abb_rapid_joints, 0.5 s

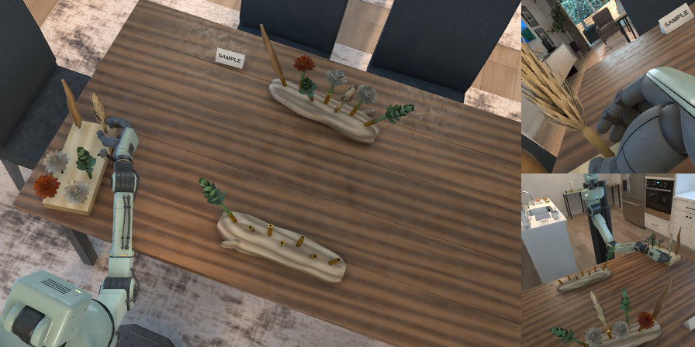R joints -53 24 88 15 -41 62, 473 667 74, -20 91 -37, 98 21 0, 30, tips 19 31 149, 31 80 150, 8 81 150, -13 48 79. Torso joints 439. Camera 146 -364 1746, 35 31 -89, 78 -62 9
MoveAbsJ [-53.0,24.5,88.3,15.2,-41.3,62.1], vmax, fine, tool0;
g_MoveTo 30.0;
Set_thumb [19.4,31.4,148.6];
Set_index [30.7,80.3,149.9];
Set_middle [7.9,80.6,150.0];
Set_ring [-13.4,48.2,79.4];
Set_torso [438.8];

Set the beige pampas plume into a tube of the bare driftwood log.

MoveAbsJ [-53.5,25.1,87.4,14.4,-40.9,62.6], vmax, fine, tool0;
g_MoveTo 25.1;
Set_thumb [19.4,34.9,148.6];
Set_index [30.8,76.8,149.9];
Set_middle [7.9,77.2,150.0];
Set_ring [-13.4,48.1,79.4];
